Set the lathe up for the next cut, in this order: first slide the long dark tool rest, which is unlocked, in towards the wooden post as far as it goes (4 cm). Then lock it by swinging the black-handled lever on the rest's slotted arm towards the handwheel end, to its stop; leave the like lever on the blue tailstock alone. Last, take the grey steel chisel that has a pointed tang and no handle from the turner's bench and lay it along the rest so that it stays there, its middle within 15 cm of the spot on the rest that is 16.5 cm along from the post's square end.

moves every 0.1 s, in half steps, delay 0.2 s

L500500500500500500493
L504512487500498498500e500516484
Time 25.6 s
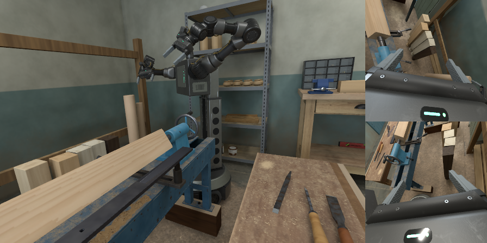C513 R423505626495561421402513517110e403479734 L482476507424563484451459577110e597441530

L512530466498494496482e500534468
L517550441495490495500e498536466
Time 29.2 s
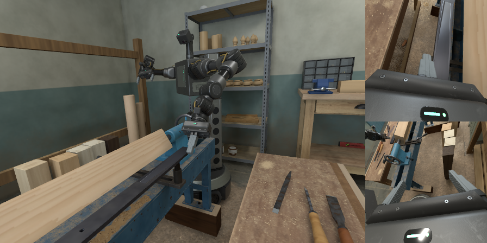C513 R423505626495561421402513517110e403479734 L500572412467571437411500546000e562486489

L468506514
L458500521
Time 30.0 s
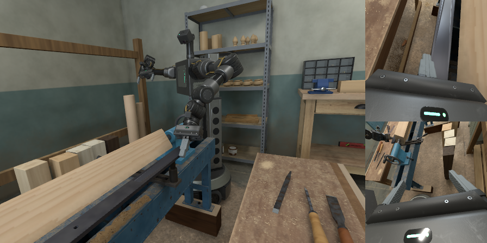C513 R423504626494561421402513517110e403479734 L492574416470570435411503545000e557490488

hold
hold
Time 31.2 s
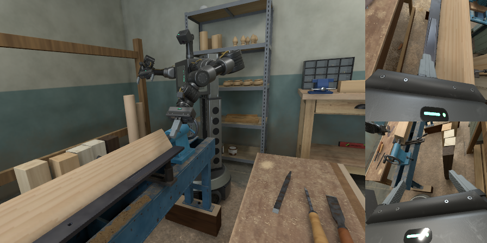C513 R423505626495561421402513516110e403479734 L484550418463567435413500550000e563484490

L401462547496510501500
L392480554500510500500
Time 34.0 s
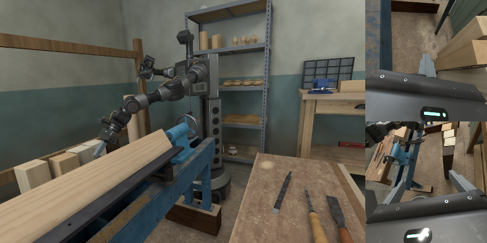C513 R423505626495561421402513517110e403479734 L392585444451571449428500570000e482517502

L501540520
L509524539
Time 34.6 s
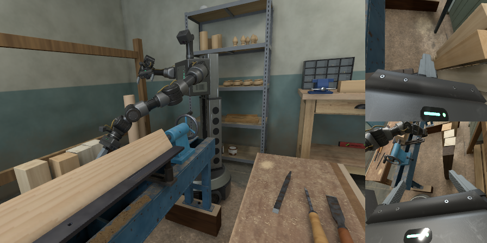C513 R423505626495561421402513517110e403479734 L393592453450570449428500569000e486522501

L546512547
L551510538
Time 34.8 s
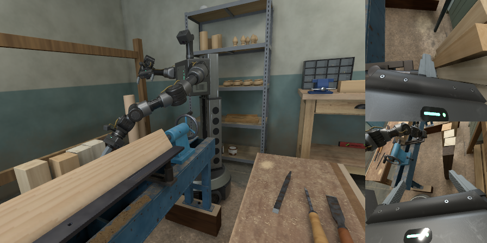C513 R423505626495561421402513517110e403479734 L397592458450570449428500569000e492522498

L550510530
L547510520
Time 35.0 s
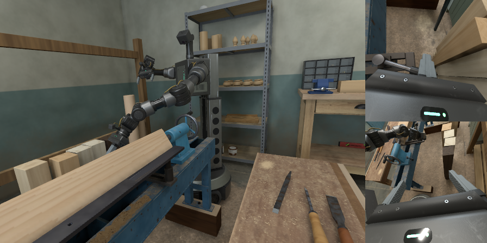C513 R423505626495561421402513517110e403479734 L401592462450570449428500570000e497522496

R500500500 L546510514
L548508510
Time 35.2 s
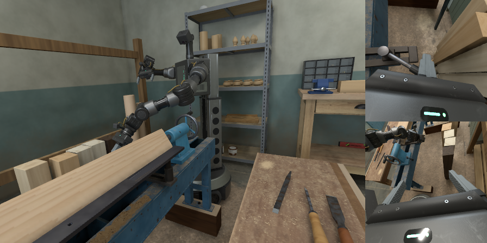C513 R423505626495561421402513517110e403479734 L405592464450570449428500570000e501522494

L549510508
L543508505502500500500
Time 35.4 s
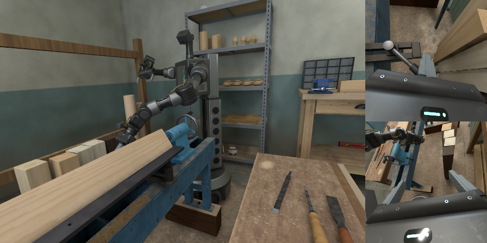C513 R423505627495561421402513517110e403479734 L410593465450570449428500570000e505521493

L534508502
L531506502
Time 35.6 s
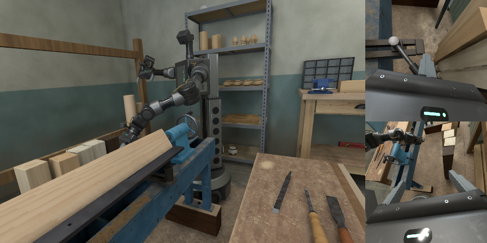C513 R422505626495561421402513517110e403479735 L411593466449570450429499570000e508521492

L530506500
hold
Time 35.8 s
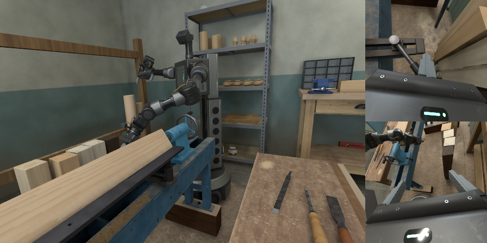C513 R422505626495561421402514517110e403479735 L412593466449570450429498570000e509521492

hold
L508500497
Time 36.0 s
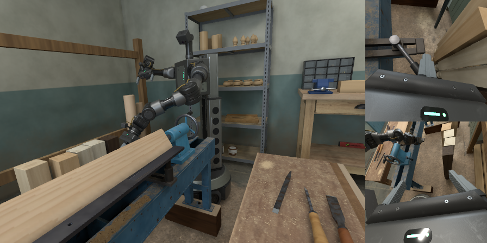C513 R422505626495561421402514517110e403479734 L412593466449570450429498570000e509520492

L487486494
L487450494
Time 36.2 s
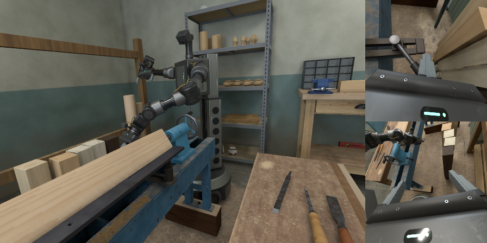C513 R422505626495561421402513517110e403479734 L412593466449570450429499570000e508521492

L495416495
L520396495498498502500
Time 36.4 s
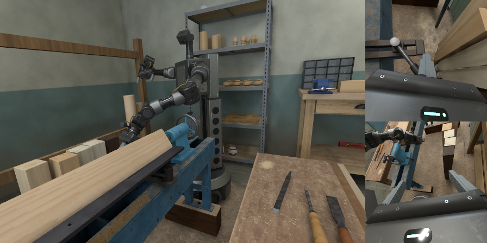C513 R423505626495561421402513516110e402479734 L411589465451571449428500570000e507519492

L542396497496498502500
L560404492494498503500
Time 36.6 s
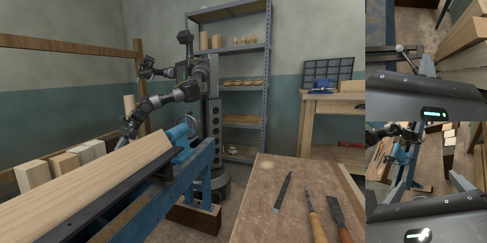C513 R423505626495561421402513517110e403479734 L412578464450570449428499569000e510515490

L567406489497500504500
L573410487497500504500
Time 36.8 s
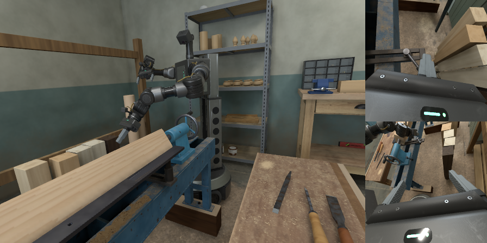C513 R423505627495561421402513517110e403479735 L418568464450568447428500569000e515510487

L577412484496498502500
L584420481496498502500
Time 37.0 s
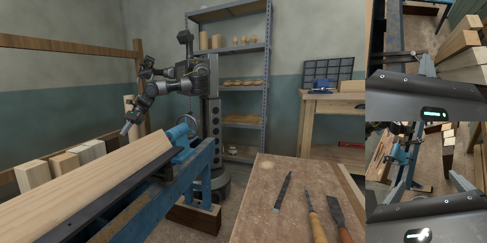C513 R423505626495561421402513517110e403479735 L425559463448567447428500569000e523505485

L592432478497498504500
L600448475
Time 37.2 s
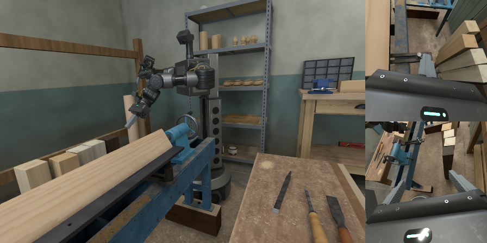C513 R423505626495561421402513517110e403479734 L433550461448566445427500569000e531500484

L605462471498498500500
L609476466500496498500
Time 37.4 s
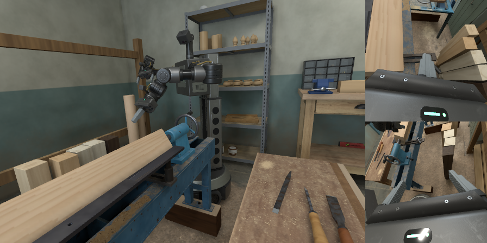C513 R423505626495561421402513517110e403479734 L443545458447564444427499568000e542495485

L611488466
L611494466500498500500
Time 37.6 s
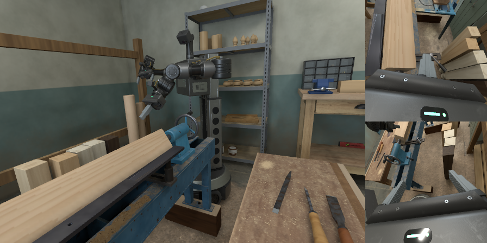C513 R423505626495561421402513517110e403479734 L455542455448564443426500567000e552489486

L610496464500498500500e598446542
L610498464e588452545
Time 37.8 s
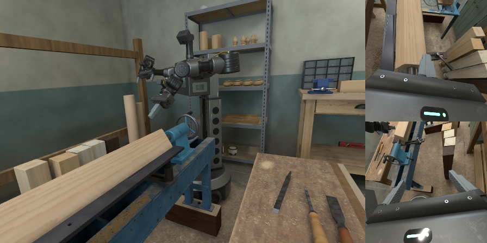C513 R423505626495561421402513517110e403479734 L466541451449564443426500567000e563483490

R500500500 L610502464500498502500e585460550
L611506466500498500500e573460549
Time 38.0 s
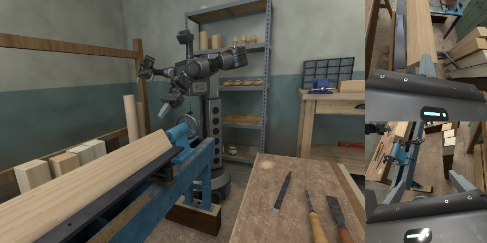C513 R423505626495561421402513517110e403479734 L477541447449564443425500566000e573478494

L611506466500496500510e565466548
L611508468502498500509e556472547
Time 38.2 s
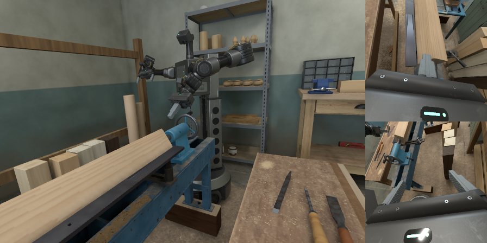C513 R423505626495561421402513517110e403479734 L488542444450564442425500566000e581474499

L611512466502498498513e550478544
L611514468502498498500e543484541
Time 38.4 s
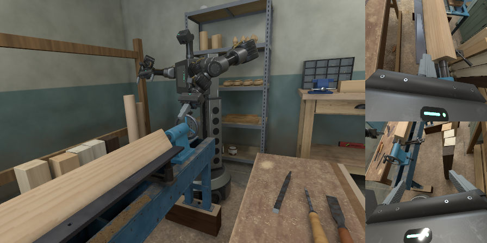C513 R423505626495561421402513517110e403479734 L500542440450564442424500565010e587471504

L609516468502498498511e539490537
L611518468502498498500e534500532
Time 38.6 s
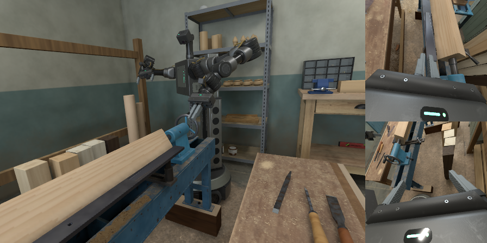C513 R423505626495561421402513517110e403479734 L511544437451565442423500564013e591469508

L611518470502498498505
L611520470502498500500
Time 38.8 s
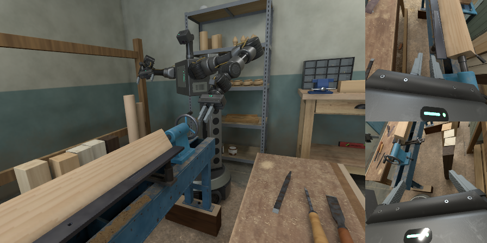C513 R423505626495561421402513517110e403479734 L522546433452566442423500564019e595468512

L609520470504498498506
L609518468
